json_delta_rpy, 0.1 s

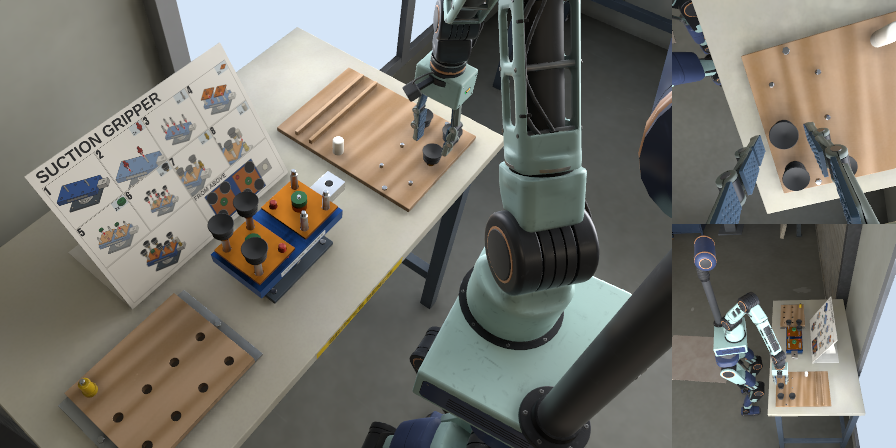R 298 -345 895, 0 1 -100, 99 -14 0, 56. Base. Camera 43 483 1794, 29 -50 -82, -86 -51 0

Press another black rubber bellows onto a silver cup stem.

{"arm": {"position": {"x": -0.5, "y": -1.1, "z": -2.0}}}
